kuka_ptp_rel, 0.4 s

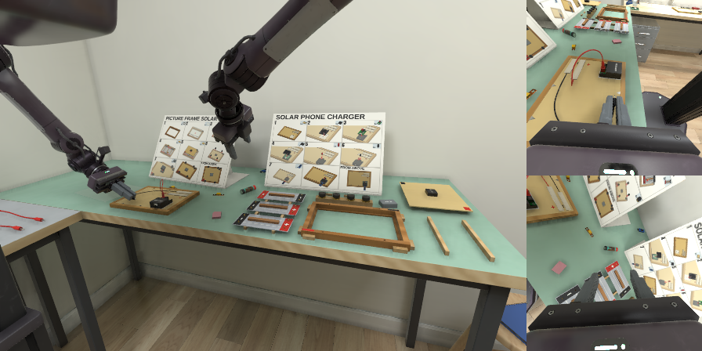R joints 65 56 -109 119 -8 -51 40, 471 -135 206, 65 15 -74, 74 -36 57, 57. L joints 46 47 -109 53 -7 57 -152, 411 250 43, 2 -84 -54, -100 -2 0, 6. Torso joints 944. Base. Camera -213 -442 356, 90 31 -31, 32 -95 -4

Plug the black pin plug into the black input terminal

R: PTP_REL {A1 0.00, A2 -0.02, A3 0.05, A4 -0.09, A5 -0.10, A6 0.09, A7 0.07}
L: PTP_REL {A1 13.71, A2 9.98, A3 -7.45, A4 28.16, A5 -5.76, A6 -30.79, A7 -7.82}
L: GRIP(0.0)
